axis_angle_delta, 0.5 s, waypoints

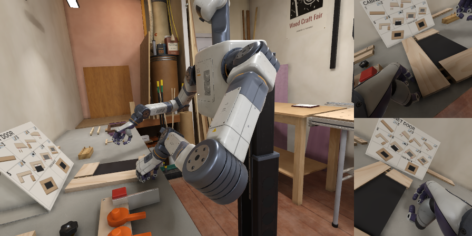R 499 -314 84, 17 20 -96, 99 -4 16, 6, tips 17 32 106, 18 63 108, 7 43 74, -10 40 66, -21 39 59. L 396 -28 16, -3 -34 -94, -100 8 0, 19, tips 14 -23 124, 15 -70 125, 6 -43 74, -10 -40 66, -22 -39 60. Base. Camera 432 679 386, -25 -95 -18, -96 27 -8

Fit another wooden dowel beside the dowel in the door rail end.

right position: 12.2 -7.6 0.0; rotation: -0.98 -0.09 0.17 32.4; gripper: 0.6; index: 0.0 0.0 0.0; middle: 0.0 0.0 0.0; ring: 0.0 0.0 -0.1; little: 0.0 0.0 0.0
left position: 0.0 0.0 0.0; gripper: 1.9; thumb: 0.0 0.0 0.0; index: 0.0 0.0 0.0; middle: 0.0 0.0 0.0; ring: 0.0 0.1 0.0; little: 0.1 0.0 -0.1
base: 0.0 0.0 0.0
